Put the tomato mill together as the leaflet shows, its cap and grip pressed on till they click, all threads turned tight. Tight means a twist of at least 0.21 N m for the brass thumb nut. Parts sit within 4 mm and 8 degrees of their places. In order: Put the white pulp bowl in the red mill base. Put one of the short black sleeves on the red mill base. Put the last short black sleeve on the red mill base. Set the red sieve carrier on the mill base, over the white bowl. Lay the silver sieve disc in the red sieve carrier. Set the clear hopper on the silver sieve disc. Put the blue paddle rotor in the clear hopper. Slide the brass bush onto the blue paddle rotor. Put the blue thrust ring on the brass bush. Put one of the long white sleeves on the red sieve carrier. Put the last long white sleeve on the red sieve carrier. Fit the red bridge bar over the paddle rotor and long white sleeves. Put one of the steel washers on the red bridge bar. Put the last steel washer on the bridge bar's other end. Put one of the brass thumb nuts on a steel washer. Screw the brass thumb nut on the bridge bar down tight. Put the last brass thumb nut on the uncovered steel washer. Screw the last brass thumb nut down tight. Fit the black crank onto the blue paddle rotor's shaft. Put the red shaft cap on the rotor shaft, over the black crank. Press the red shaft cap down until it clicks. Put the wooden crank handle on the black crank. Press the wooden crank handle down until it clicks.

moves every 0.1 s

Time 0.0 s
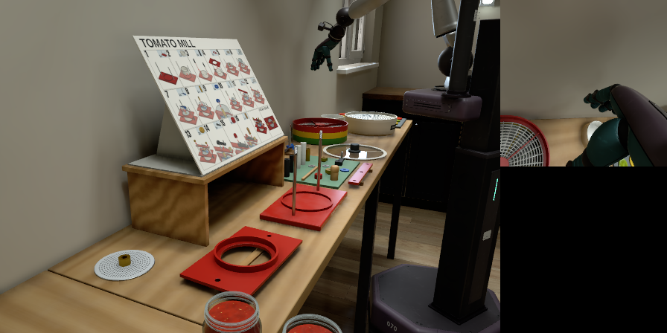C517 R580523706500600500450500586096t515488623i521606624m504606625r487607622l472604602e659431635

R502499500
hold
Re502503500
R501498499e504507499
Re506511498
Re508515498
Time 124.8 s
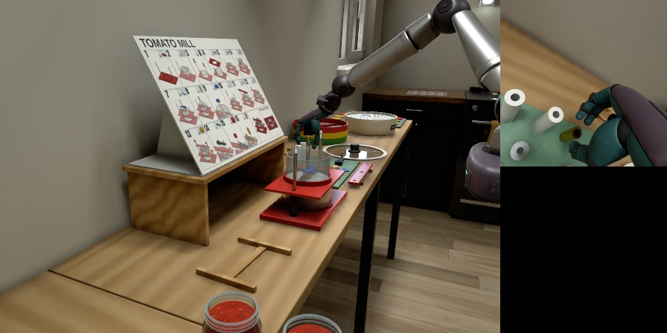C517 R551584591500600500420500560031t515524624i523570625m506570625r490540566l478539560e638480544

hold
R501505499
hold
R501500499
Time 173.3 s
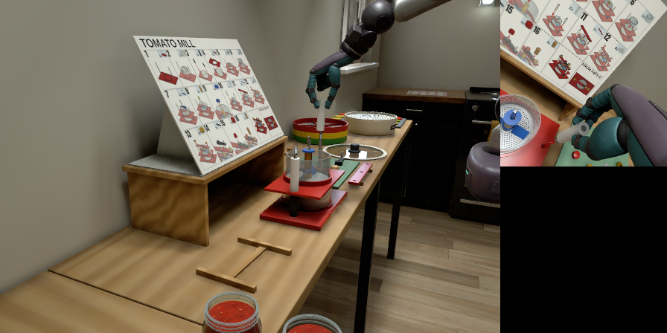C517 R547536508498600499411498545010t515534625i525559626m506560625r490543556l478542551e654447492

R501505501
R501499500t503516494i497488496
R502499500
hold
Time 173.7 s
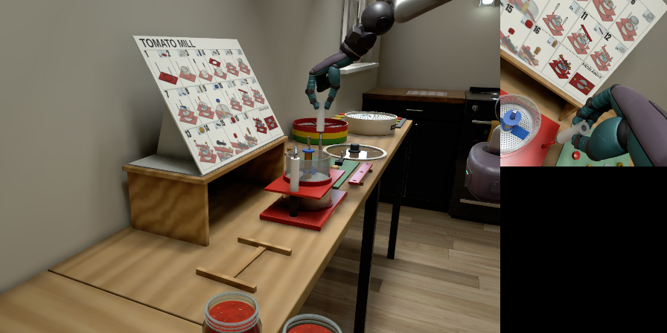C517 R547536509498600499411498545010t515534625i525559626m506560625r490543556l478542551e654448492

hold
hold
hold
R502498500
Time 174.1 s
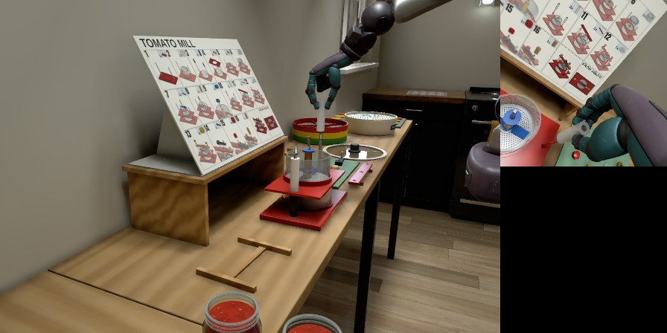C517 R547536508498600499411498545010t515534625i525559626m506560625r490543556l478542551e654447492

R502496500501500501500
hold
hold
hold
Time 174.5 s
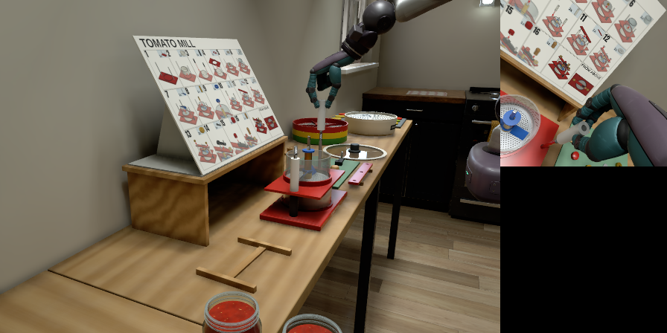C517 R547535508497600500411497545010t515534625i525559626m506560625r490543556l478542551e655447490

hold
R502500501
R502501501499500500500
R502503501
R502505501
R501505500
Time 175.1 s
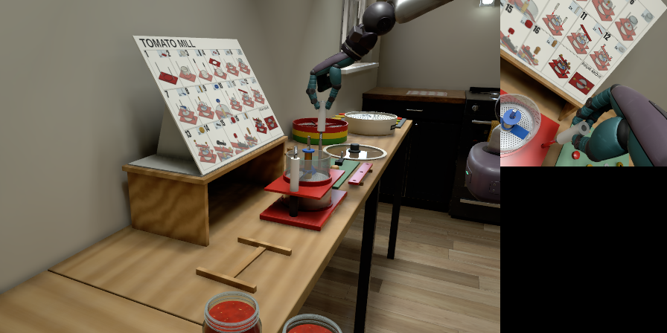C517 R547536509497600499411498545010t515534625i525559626m506560625r490543556l478542551e654447491

hold
hold
hold
R502499501
hold
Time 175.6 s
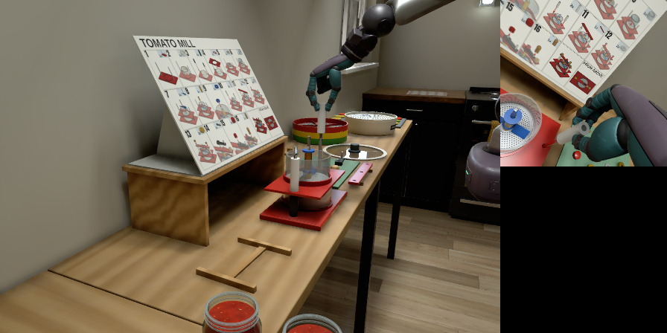C517 R547537508497600499411498545010t515534624i525559626m506560625r490543556l478542551e654447492

hold
R501512500
R501525500
R501536500i496487495
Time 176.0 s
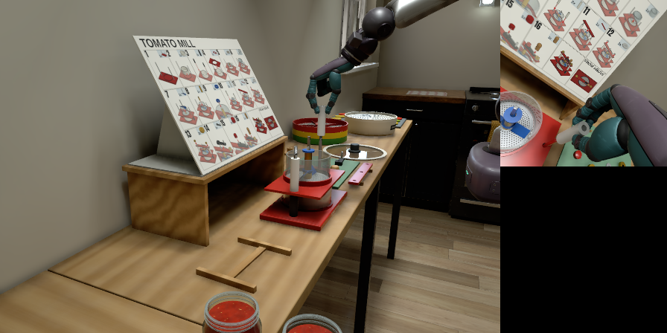C517 R547540509497600499411498545010t515534624i525559626m506560625r490543556l478542551e653448493

R501540500
R501541499
R501540499
R502535500
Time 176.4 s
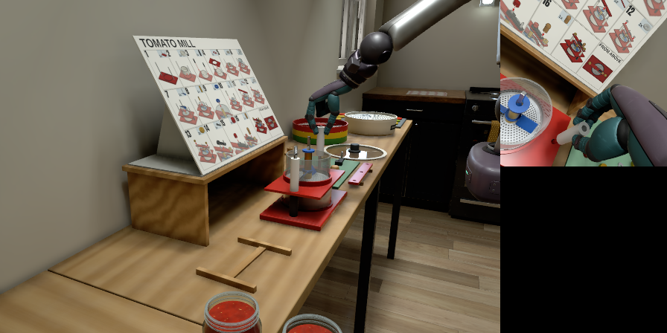C517 R547554508497600499411498545010t514534625i524559626m506560625r490543556l478542551e645450498

R502527500500500500500
R502516500e489504507
hold
hold
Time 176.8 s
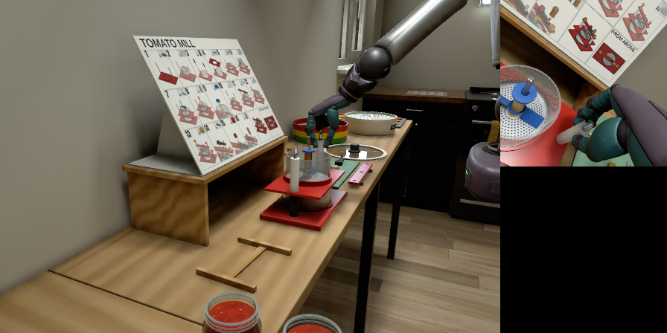C517 R547562508497600499411498545010t514534625i524559626m506560625r490543556l478542551e640451501

hold
hold
Rt502508498i499494498m500498499
Rt501500500i500499500m500499500
Rt500498500i500502500m500502500
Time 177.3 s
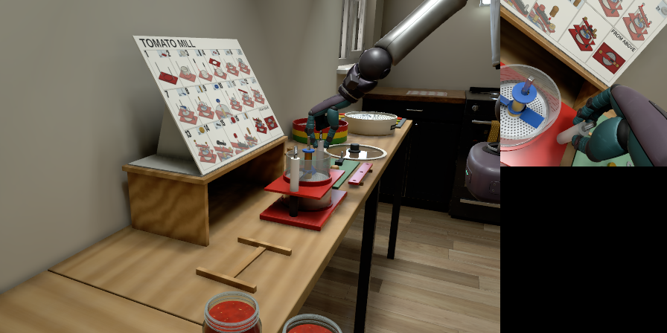C517 R547562508497600499411498545011t514533625i524559626m506560625r490543556l478542551e640451501

Rt500496500i499504500m500504500
Rt500491499i500512499m500511500r500499502l500499501
Rt500489499i499514498m500514500r501496503l501497503
Rt501493500i500508499m500507500r500499505l500499504
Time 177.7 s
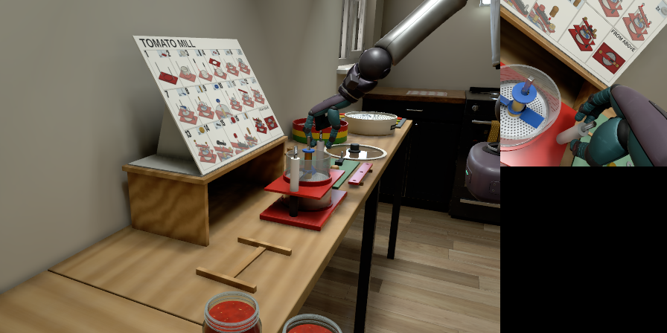C517 R547562508497600499411498545030t514525624i524570625m506570625r490541557l478541552e640451501

Rr500499504l500499503
Rr500500506l500501504
Rt500501500i500499500r500499505l501499504
Rr500500504l501499504
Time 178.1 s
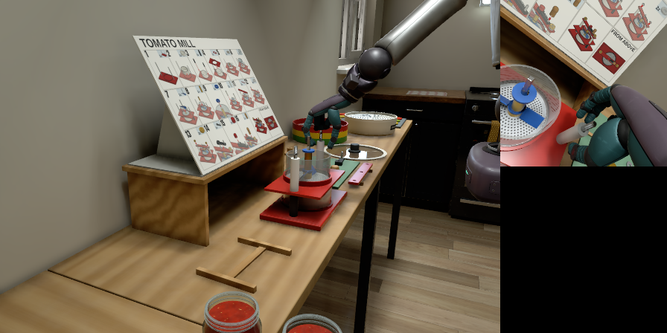C517 R547562508497600499411498545035t515522625i524572625m506572625r490540564l478540557e640451501

hold
Rr500500501
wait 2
R501482501t500496500i500503500m500504500
R503466503500501500500
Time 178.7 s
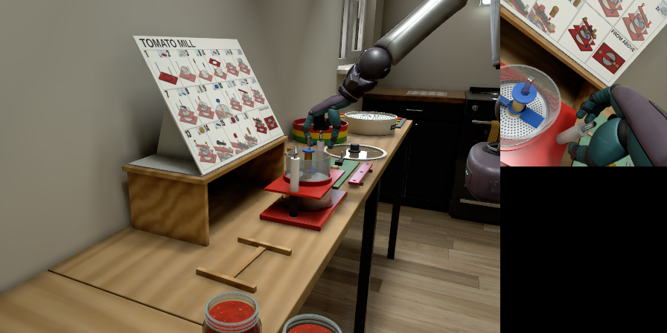C517 R547561508498600499411498545036t515522625i524572625m506573625r490540566l479539559e641451501

R509461511500506500500
R517472521500511499500
R525494529500517499500
R531513535500520499500
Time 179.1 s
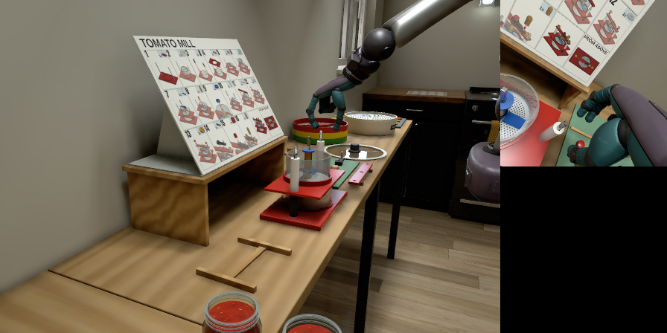C517 R551551514498600499416499555042t515518624i524575625m506576625r490540566l479539559e649448494

R537528537500520499500
R541535538500518500500
R542538539e495502510
R542538538500503499500e495504516
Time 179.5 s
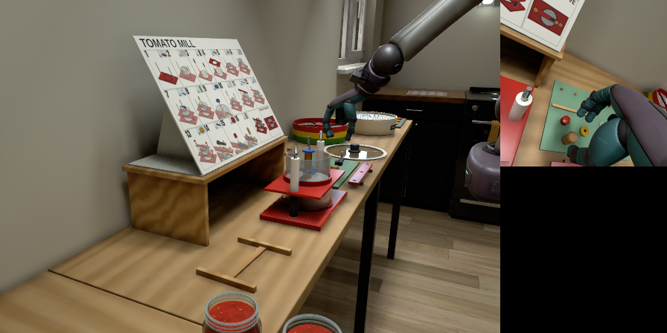C517 R564561527498600500430499571042t515518624i524575625m506576625r490540566l479539559e648448494

R539535535500495499500e497505521
R535532531500489499500e504507530
R533530527500486499500e514512543
R532530526500483499500
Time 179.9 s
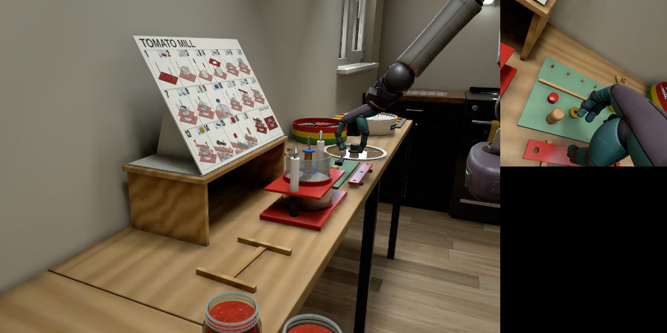C517 R577573538500600499424500564042t515518624i524575625m506576625r490540566l479539559e649451504

R531529526500482500500
R526529524500483500500
R521528520501486501500
R514520513501491500500
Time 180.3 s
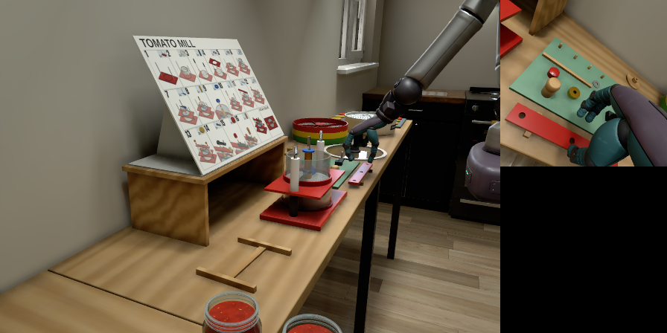C517 R586584547500600499413501548042t515518624i524575625m506576625r490540566l479539559e661460525

hold
hold
hold
hold
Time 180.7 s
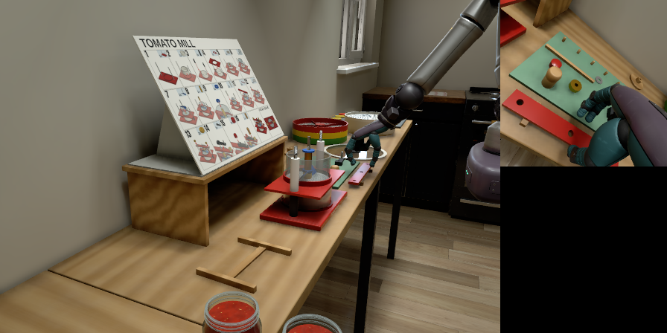C517 R588586548500600500411500545042t515518624i524575625m506576625r490540566l479539559e664463529

R500500500
R500504500
R499512499
R499519499501500501500e510525529
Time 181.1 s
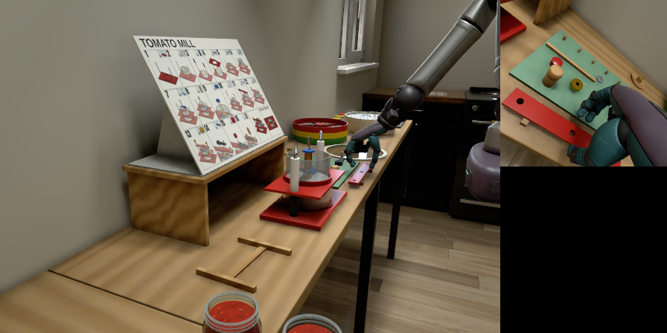C517 R587589548500600500411500545042t515518624i524575625m506576625r490540566l479539559e665464531

R499521499e512529532
R500517499e511525525
R501509500500500500500e506514514
hold
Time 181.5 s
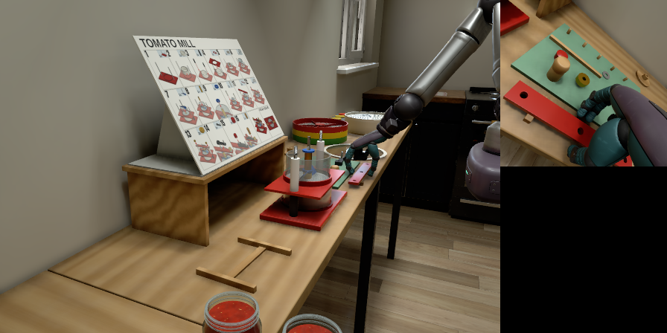C517 R587594548500600500411500545042t515518624i524575625m506576625r490540566l479539559e668473539

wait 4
R500500499
R500500498
hold
hold
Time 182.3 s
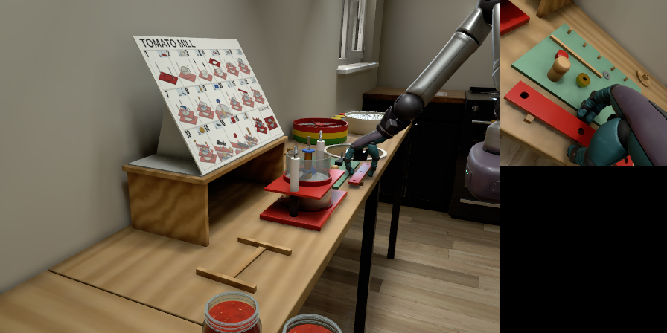C517 R587594548500600500411500545042t515518624i524575625m506576625r490540566l479539559e668473540

hold
Rt500506500i500496500m500496500
hold
Rt500506500i500496500m500496500
Rt500505500i500496500m500496500
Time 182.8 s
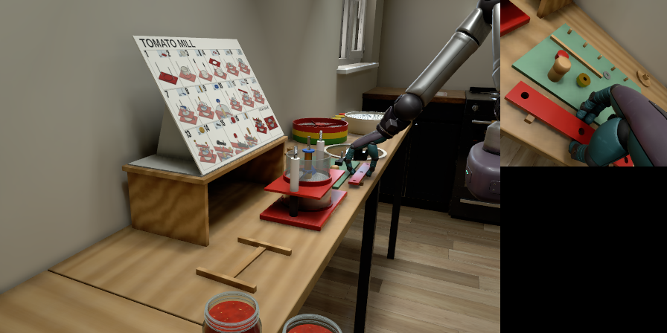C517 R587594548500600500411500545032t515524625i524571625m506572625r490540566l479539559e668473540

Rt500505500i500496500m500496500
Rt500499500i500496500m500496500
Ri500501500m501496500
Rt500505499i500499500m500499500
Rt501513497i499496499m500497499r500500498l500500498
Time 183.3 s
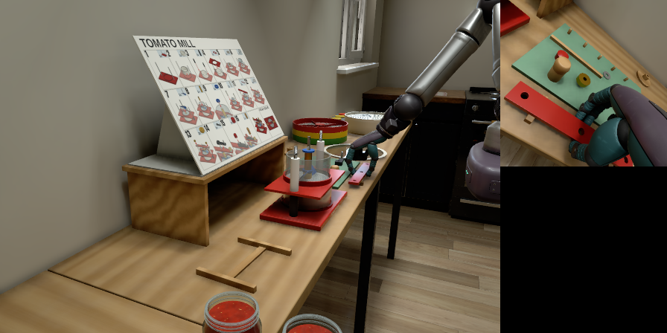C517 R587594548500600500411500545028t515524625i524569625m506567625r490540566l479539559e668473540

Rt501518495i499493498m500494497r500500497
Rt501518495i499492498m500492497r500500497l501500497
Ri499491498r500500497
R500497499t501516496r500500497l501501497
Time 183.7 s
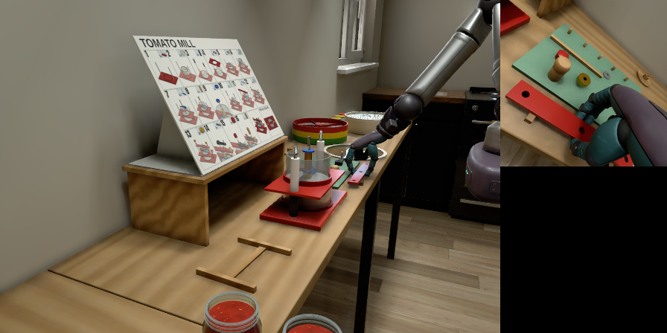C517 R587594548500600500411500545025t515528624i524568625m506568625r490540562l479539556e668473540

R498483496500503500500r500500497
R495466492500506500500i499492498r500500497l500500498
R490452485500512500500r500501497l500500498
R487447481500517499500e461442412
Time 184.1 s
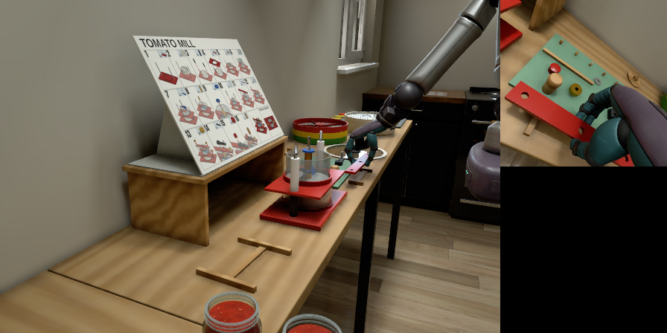C517 R585583545500600500415500553025t515528624i524568625m506568625r490540559l479540553e664463529

R485451480500518500500e459450405
R486458482501516500500r500501498l500501499e468464414
R488464485501514501500
R490467487500513501500
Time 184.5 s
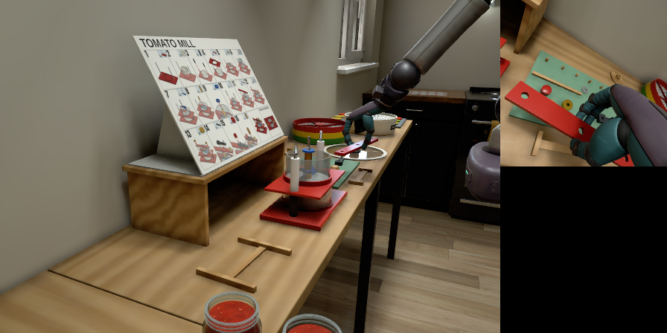C517 R580569539500600501426499568025t515528624i524568625m506568625r490542557l478541552e653449501

R488463485500516501500r499501499l500501499
R485456480499519500500
R481448474499521500500
R480445469499522500500
